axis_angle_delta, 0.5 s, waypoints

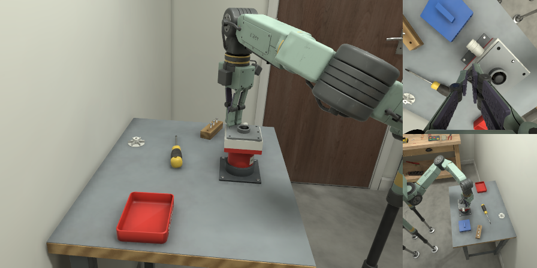R 634 -183 139, 0 1 -100, -52 85 0, 8. Base. Camera 804 616 473, -10 -90 -43, -99 9 4

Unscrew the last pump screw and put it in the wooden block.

position: 0.7 -0.3 0.0; rotation: -0.01 -0.01 1.00 67.5; gripper: 0.6
base: 0.0 0.0 0.0
